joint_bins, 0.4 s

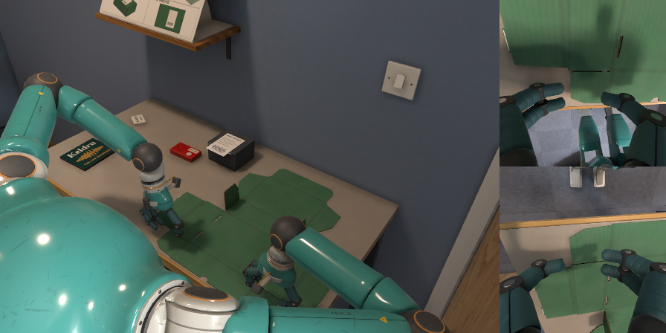R joints 76 71 -61 133 77 -79 -12, 370 -166 33, 1 14 -99, -1 99 14, 48, tips 0 -33 130, 12 32 131, -12 32 131. L joints 103 76 -95 133 -99 60 -10, 368 175 32, 0 -14 -99, 0 -99 14, 48, tips 0 33 129, 12 -32 131, -12 -31 131. Torso joints 406. Base. Camera -147 -479 871, 64 47 -61, 60 -80 2

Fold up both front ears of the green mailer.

124 125 125 126 122 130 128 98 128 128 128 128 128 128 128 128 128 123 125 126 126 122 125 129 98 128 128 128 128 128 128 128 128 128 128 128 128 128
